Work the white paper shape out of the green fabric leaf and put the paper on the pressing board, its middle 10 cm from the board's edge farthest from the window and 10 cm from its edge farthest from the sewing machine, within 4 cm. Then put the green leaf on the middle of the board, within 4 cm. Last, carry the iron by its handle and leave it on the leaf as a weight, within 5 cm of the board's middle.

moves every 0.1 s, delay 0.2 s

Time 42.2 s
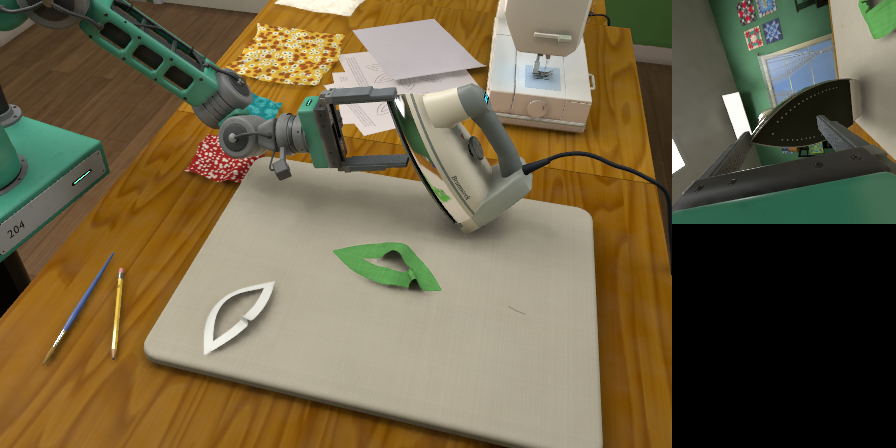C542 R523641460594477474522597494109e395593485

R469507509505500517500
R466516509505500518500
R467525508504500516500
R470529508503500513500
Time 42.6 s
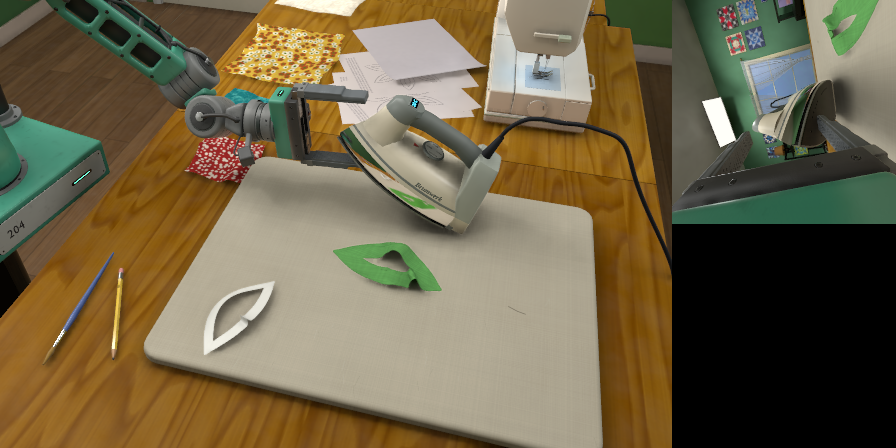C542 R512644464596496473505600499110e385582486

R476529507502500509500
R482525505501500505500
R488522503
R491518502
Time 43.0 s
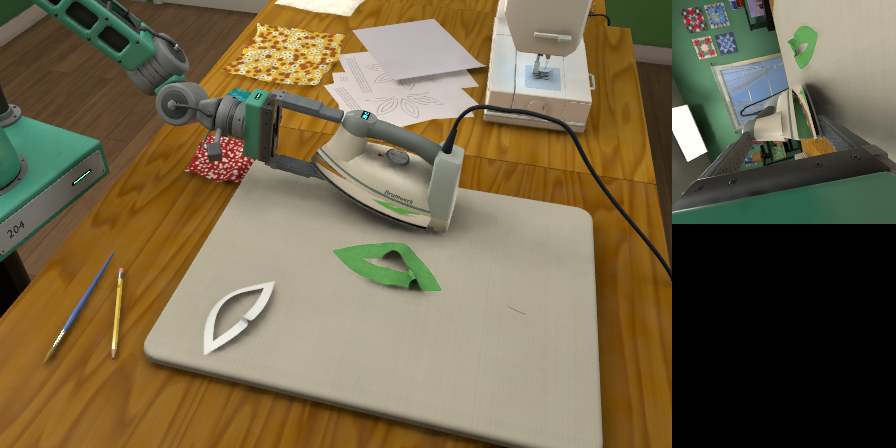C542 R500655467595515473486599504110e377576486

R491512503501500504500
R489507504502500508500
R483503504503500510500
R480501505503500511500
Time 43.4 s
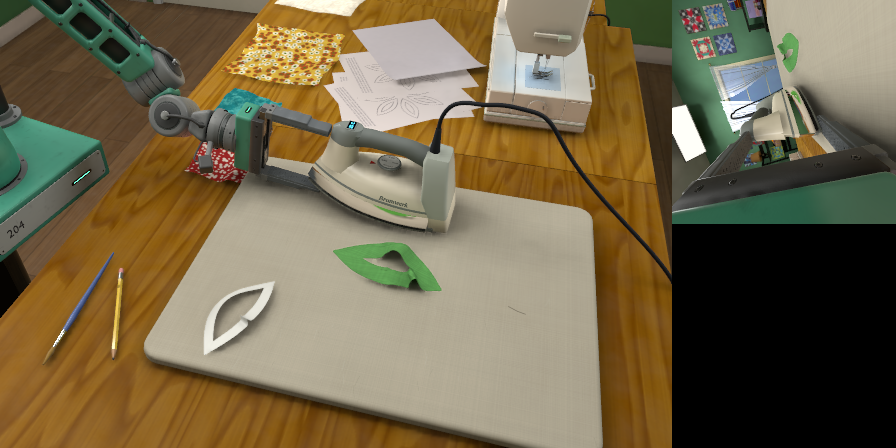C542 R495662468595516473485599505110e377578487

R479501506503500510500
R482500505502500509500
R489500502
hold
